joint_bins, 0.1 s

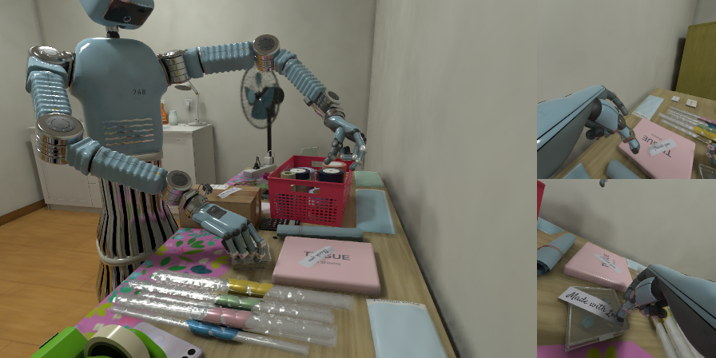R joints 62 15 -85 64 5 -30 89, 594 151 39, 1 20 -98, 90 43 10, 12, tips 17 64 127, 16 115 127, 7 70 82, -9 63 71, -20 61 63. L joints 86 81 -125 67 36 30 113, 620 433 241, 6 -57 -82, -100 -9 -1, 37, tips 16 -46 128, 16 -132 127, 6 -68 82, -9 -63 71, -21 -61 63. Torso joints 407. Camera 1232 -193 454, -81 52 -29, 54 84 -1

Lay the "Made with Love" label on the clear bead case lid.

130 130 127 131 130 127 128 26 128 128 128 128 128 128 128 128 128 128 128 128 128 128 128 128 128 128 128 128 128 128 90 128 128 128 128 128 128 128 128 128 128 128 128 128 128 128 128
